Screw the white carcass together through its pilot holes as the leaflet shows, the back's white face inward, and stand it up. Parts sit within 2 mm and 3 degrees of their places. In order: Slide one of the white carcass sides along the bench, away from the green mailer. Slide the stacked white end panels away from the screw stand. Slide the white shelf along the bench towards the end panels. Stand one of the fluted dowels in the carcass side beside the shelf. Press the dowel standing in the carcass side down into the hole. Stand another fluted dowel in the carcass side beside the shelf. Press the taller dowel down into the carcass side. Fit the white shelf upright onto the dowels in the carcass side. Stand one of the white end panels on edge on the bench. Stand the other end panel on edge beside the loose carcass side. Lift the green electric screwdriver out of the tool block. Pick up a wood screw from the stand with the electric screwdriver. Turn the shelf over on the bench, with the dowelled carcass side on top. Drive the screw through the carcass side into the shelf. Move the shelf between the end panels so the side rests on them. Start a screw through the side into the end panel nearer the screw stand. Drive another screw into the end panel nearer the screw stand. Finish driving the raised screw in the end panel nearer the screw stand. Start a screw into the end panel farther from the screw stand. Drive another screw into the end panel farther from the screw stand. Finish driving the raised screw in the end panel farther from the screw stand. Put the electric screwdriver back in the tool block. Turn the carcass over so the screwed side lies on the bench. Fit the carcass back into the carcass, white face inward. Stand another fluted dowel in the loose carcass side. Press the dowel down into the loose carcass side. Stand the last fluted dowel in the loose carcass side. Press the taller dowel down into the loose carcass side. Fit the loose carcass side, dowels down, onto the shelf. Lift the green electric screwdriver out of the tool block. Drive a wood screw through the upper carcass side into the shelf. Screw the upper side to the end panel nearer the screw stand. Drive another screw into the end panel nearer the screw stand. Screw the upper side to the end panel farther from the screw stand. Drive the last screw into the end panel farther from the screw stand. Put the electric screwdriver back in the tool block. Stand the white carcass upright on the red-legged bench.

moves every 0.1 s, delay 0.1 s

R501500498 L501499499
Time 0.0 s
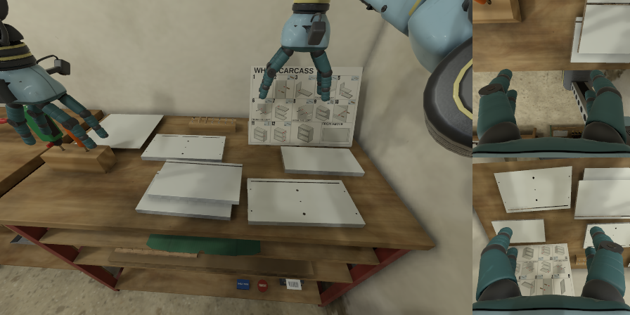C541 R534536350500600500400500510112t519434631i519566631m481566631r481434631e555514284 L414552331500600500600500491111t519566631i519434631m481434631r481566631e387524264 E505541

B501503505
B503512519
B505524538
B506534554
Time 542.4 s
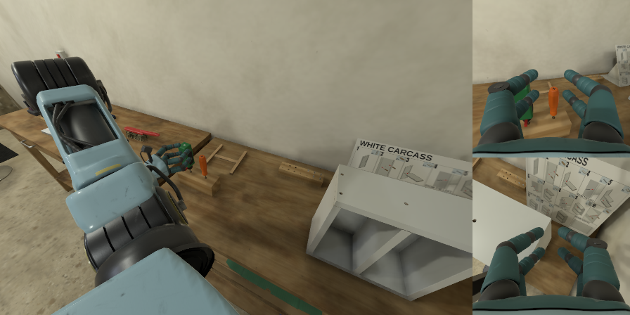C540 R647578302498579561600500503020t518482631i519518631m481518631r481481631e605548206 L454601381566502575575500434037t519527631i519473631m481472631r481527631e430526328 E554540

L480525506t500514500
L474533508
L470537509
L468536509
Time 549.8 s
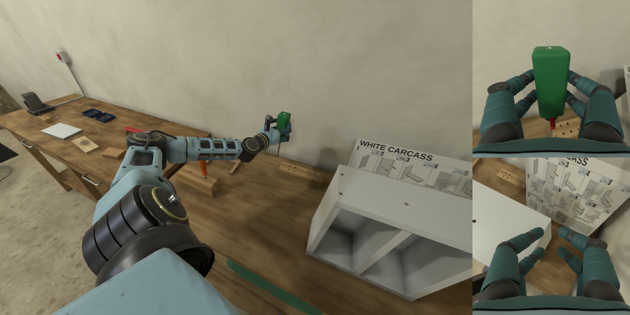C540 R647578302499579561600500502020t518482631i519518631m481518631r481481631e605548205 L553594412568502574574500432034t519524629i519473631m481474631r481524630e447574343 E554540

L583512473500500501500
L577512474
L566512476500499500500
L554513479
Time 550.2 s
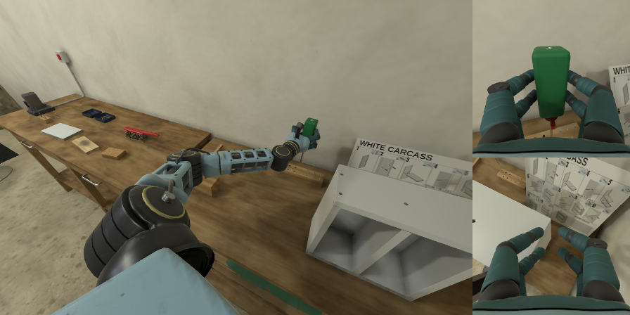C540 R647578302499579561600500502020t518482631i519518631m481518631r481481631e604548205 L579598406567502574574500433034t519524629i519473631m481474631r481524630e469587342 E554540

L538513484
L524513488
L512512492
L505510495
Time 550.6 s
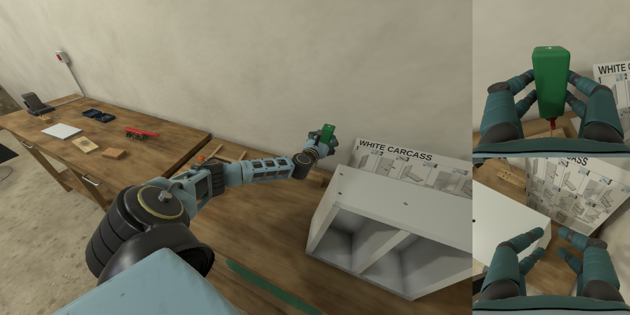C540 R647578302498579561600500502020t518482631i519518631m481518631r481481631e604548205 L593602401567502575575500433034t519524629i519473631m481474631r481524630e482592338 E554540

hold
hold
hold
hold
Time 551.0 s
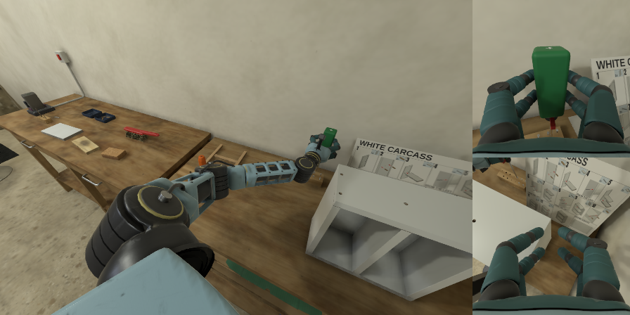C540 R647578302498579561600500503020t518482631i519518631m481518631r481481631e604548205 L594605400567502574574500433034t519524629i519473631m481474631r481524630e485593337 E554540

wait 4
L498497498
hold
hold
L499498499
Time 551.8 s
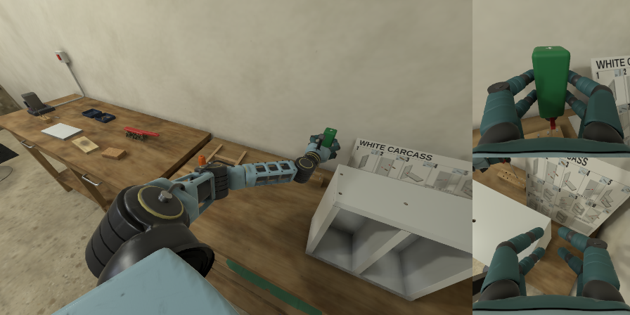C540 R647578302498579561600500503020t518482631i519518631m481518631r481481631e604548205 L594605400567502574574500433034t519524629i519473631m481474631r481524630e484593337 E554540

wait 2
L499503498
L499507498501500501500e504500499
L499512498
L499513498
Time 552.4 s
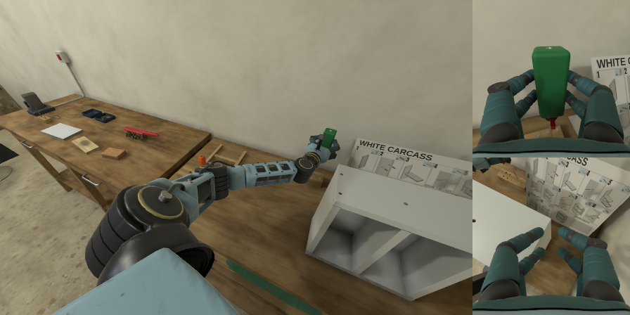C540 R647578302498579561600500503020t518482631i519518631m481518631r481481631e604548205 L594606400567502574574500433034t519524629i519473631m481474631r481524630e484593337 E554540

L499513499
L499512499
L499508500
L498506499
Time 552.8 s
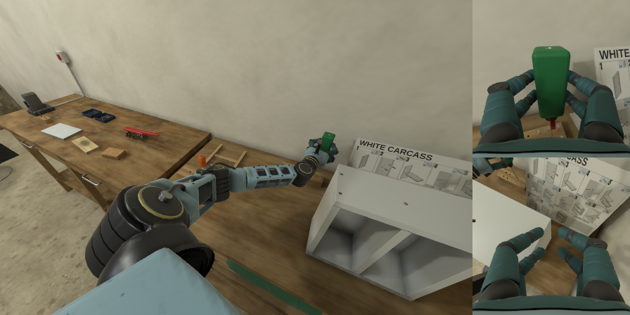C540 R647578302498579561600500503020t518482631i519518631m481518631r481481631e604548205 L594611401567502574574501433034t519524629i519473631m481474631r481524630e485594336 E554540

Lt500462479i500557450m500556450r500446455
L498501498
L498500497
hold
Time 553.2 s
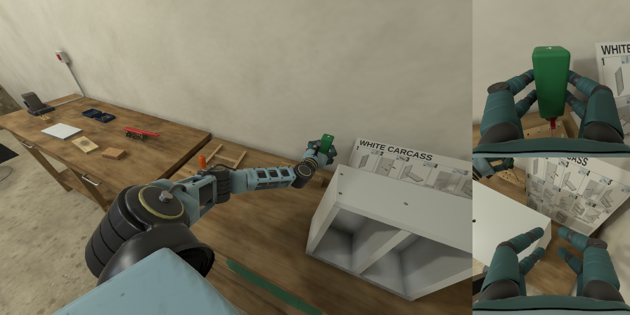C540 R647578302498579561600500503020t518482631i519518631m481518631r481481631e604548205 L594613401567502574574501433035t519524629i519473631m481474631r481525630e486595335 E554540

L499500496
L500500497
L501500497
L502500499
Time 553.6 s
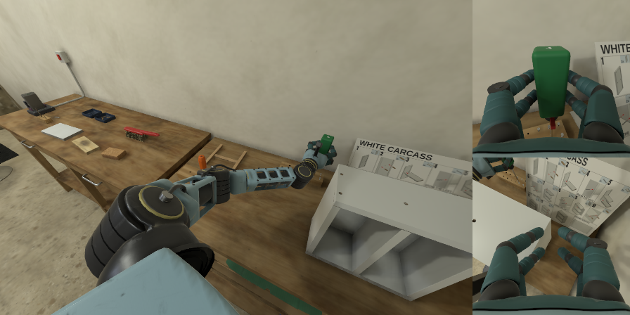C540 R647578302498579561600500503020t518482631i519518631m481518631r481481631e604548206 L594613400567502574574501433035t519524629i519473631m481474631r481525630e486595335 E554540

L501499500
L500499500
L499499500
L498500499
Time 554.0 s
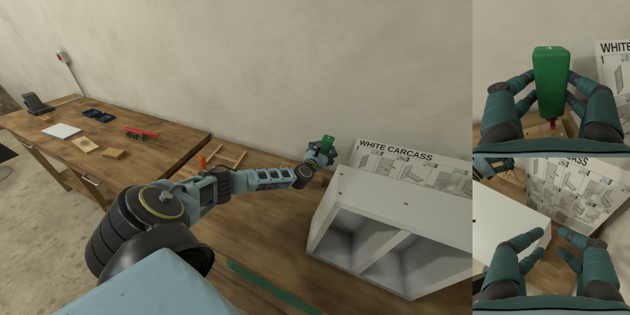C540 R647578302498579561600500503020t518482631i519518631m481518631r481481631e604548206 L595613400567502574574502433035t519524629i519473631m481474631r481525630e487595335 E554540

hold
L498501498
hold
hold
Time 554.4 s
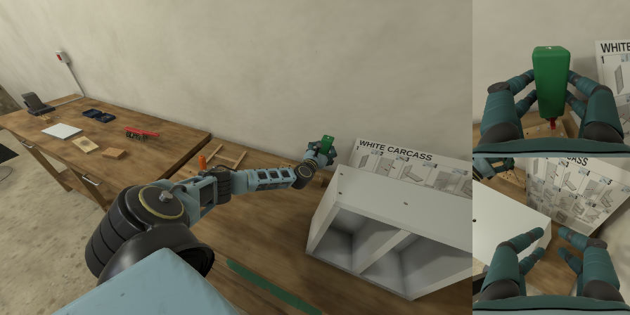C540 R647578302498579562600500503020t518482631i519518631m481518631r481481631e604548206 L594613401567502574574501433035t519524629i519473631m481474631r481525630e487595335 E554540

L499497499
L499493499
L499486499
L499479499
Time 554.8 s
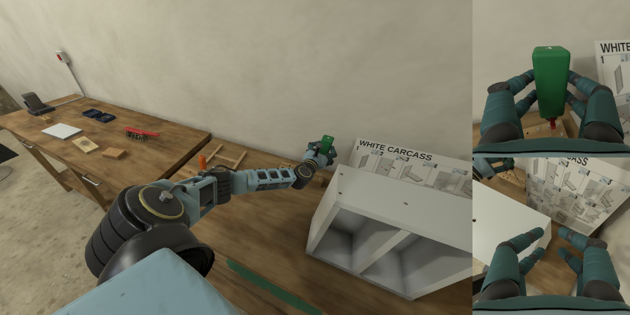C540 R647578302498579561600500503020t518482631i519518631m481518631r481481631e604548206 L594613400567502574574501433035t519524629i519473631m481474631r481525630e486595335 E554540

L499474498
L499471498
L499471498
L500473499
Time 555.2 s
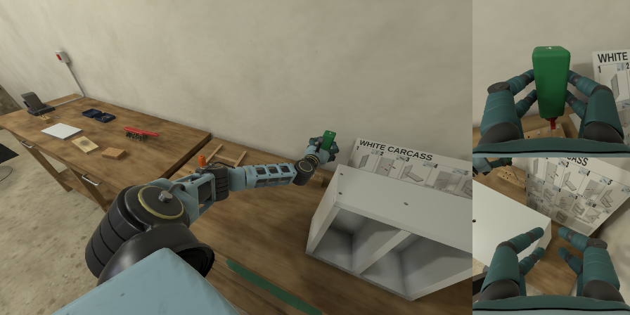C540 R647578302498579561600500503020t518482631i519518631m481518631r481481631e604548205 L594607400567502574574501433035t519524629i519473631m481474631r481525630e485593337 E554540

L500478499
L499482499
L499487498
hold
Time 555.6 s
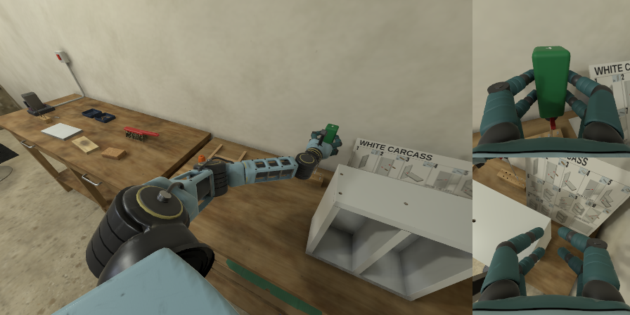C540 R647578302498579561600500503020t518482631i519518631m481518631r481481631e604548205 L594600401567502574574501433035t519524629i519473631m481474631r481525630e484591338 E554540

Lt500462480i500557449
hold
hold
E498499
E483496
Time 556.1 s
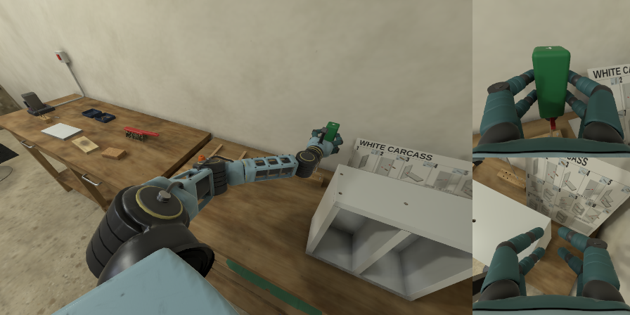C540 R647578302498579561600500503020t518482631i519518631m481518631r481481631e604548205 L594599400567502574574501433034t519524629i519473631m481474631r481525630e483590339 E554540

E455489
E420481
E388473
E366468
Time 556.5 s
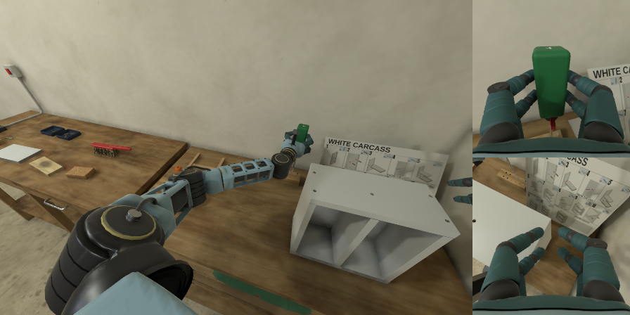C537 R630579329487579560598500522020t518482631i519518631m481518631r481481631e607549225 L560599415551502586586501449034t519524629i519473631m481474631r481525630e463591333 E543537

E359466
E367468
E390474
E425482
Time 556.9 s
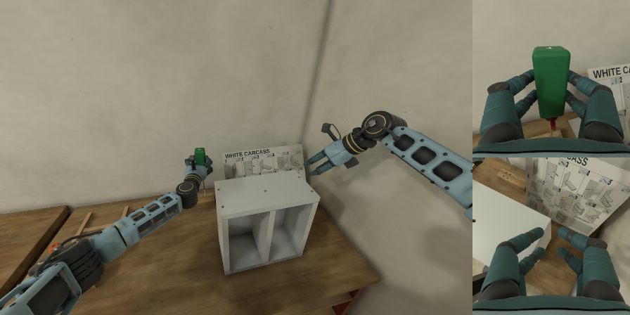C530 R558582381457579543571500571020t518482631i519518631m481518631r481481631e594551282 L452602416497502600600501503034t519524629i519473631m481474631r481525630e414594295 E511529

hold
hold
hold
hold
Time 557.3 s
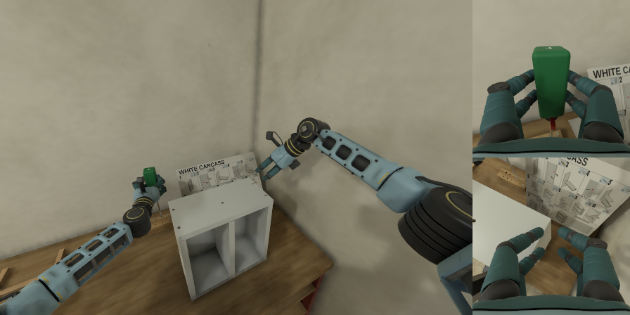C527 R527583389449579534556500583020t518482631i519518631m481518631r481481631e582552298 L417603402478502597598501522034t519524629i519473631m481474631r481525630e403595276 E499527

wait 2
L501497498500501500500
L504490496502504500500
L509480494504508499500e491492497
L516467492507514498500
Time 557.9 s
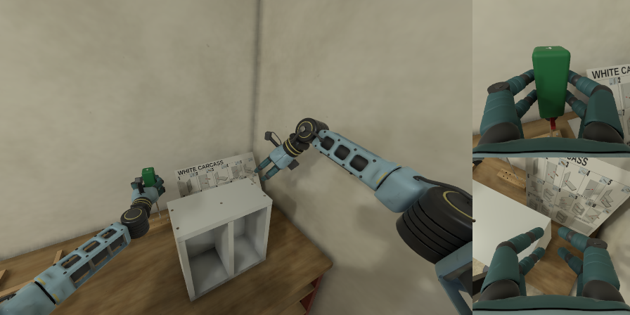C527 R527583389449579534555500583020t518482631i519518631m481518631r481481631e582552298 L417602402479502598598501521034t519524629i519473631m481474631r481525630e403595276 E499527

L522455490509520498500
L530445487510526498500
L537437485511530498500t499462481i500556448m500556449
L544433482512532499500
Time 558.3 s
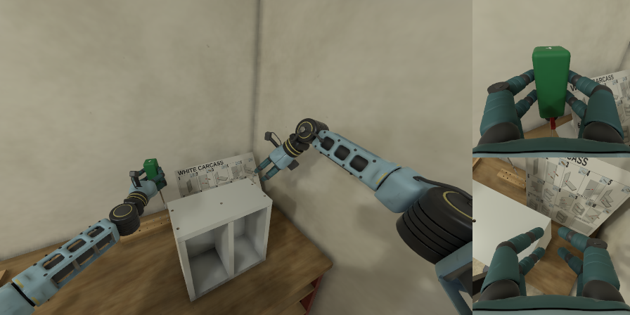C527 R527583389449579534555500583020t518482631i519518631m481518631r481481631e582553298 L424589399500493600600498500034t519524630i519473631m481474631r481525630e397592273 E499527

L549431481512533500500
L554432479510533501500
L557434477508533503500
L561437474506532504500
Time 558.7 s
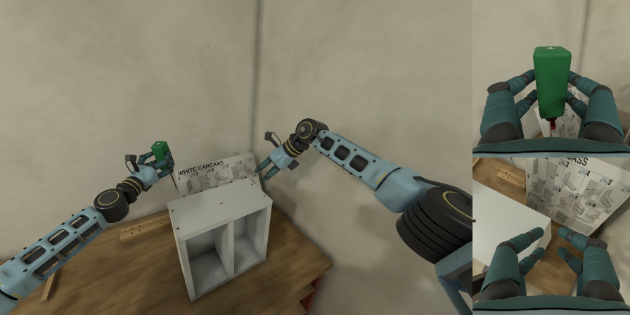C527 R527583389449579534555500583020t518482631i519518631m481518631r481481631e582553299 L440569394534482592594499466034t518524630i519473631m481474631r481525630e394588271 E499527

L563441470504530506500
L565445466501529507500
L565449462499527508500
L564453458496526508500
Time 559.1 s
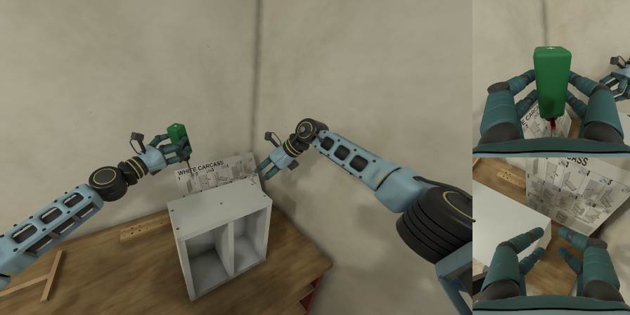C527 R527583389449579534555500583020t518482631i519518631m481518631r481481631e582553298 L460551385562482576578506438034t518525630i519474631m481474631r481525630e393579275 E499527

L563457454493524508500
L558462452491521508500
L553469453490518508500
L543478458491514507500
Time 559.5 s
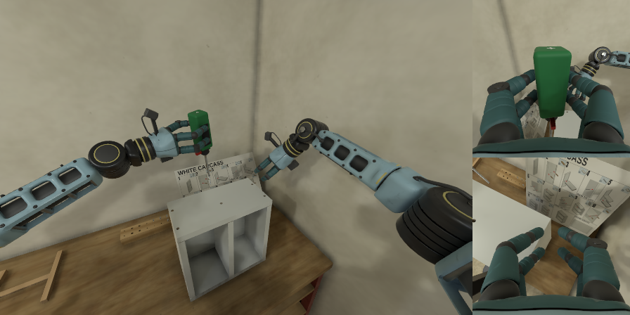C527 R527583389449579534555500583020t518482631i519518631m481518631r481481631e582553298 L479539371580492559560506420035t518525630i519474631m481474631r481525630e392564278 E499527

L533487466492510506500
L522496476494507504500
L513503485
L506507492
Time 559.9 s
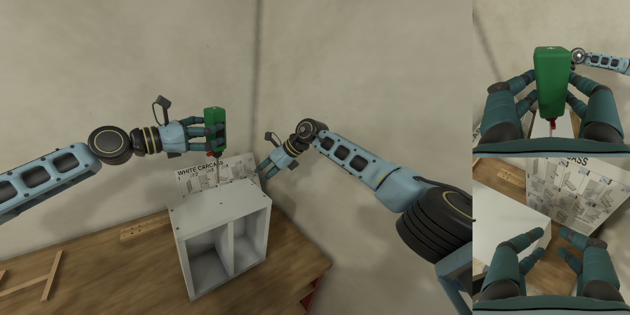C527 R527583389449579534555500583020t518482631i519518631m481518631r481481631e581553299 L489536361587502550550503413035t518525630i519474631m481474631r481525630e392554278 E499527

L503508496
hold
hold
hold
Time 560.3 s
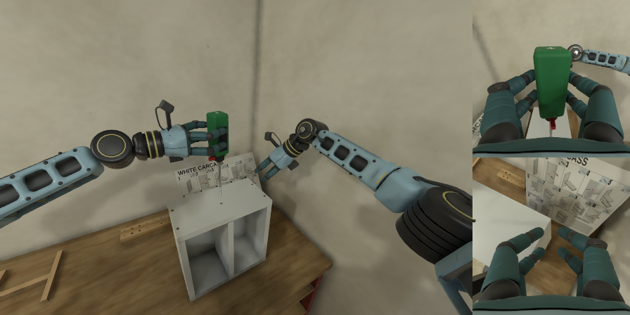C527 R527583389449579534555500583020t518482631i519518631m481518631r481481631e582553298 L490538360587503549549502413035t518525630i519474631m481474631r481525630e392555278 E499527

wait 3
L500499498
hold
hold
L500504498
L500508498499500499500
L500513498
